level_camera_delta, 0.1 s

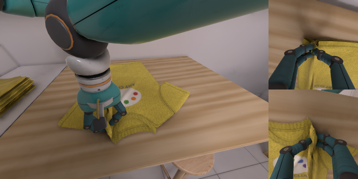R -79 251 141, -3 100 -2, -94 -4 -34, 8, tips 0 -11 141, 12 14 143, -12 13 144. L -200 223 531, -2 100 0, 94 2 34, 0, tips 0 6 142, 12 -6 144, -12 -6 144. Base. Head 35 40. Camera 266, 0 64 77, 100 0 0

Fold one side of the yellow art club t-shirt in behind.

R500501500500500500503t500498503i500501502m500500502 L500500500t500483490i500514493m500514493 B500500500
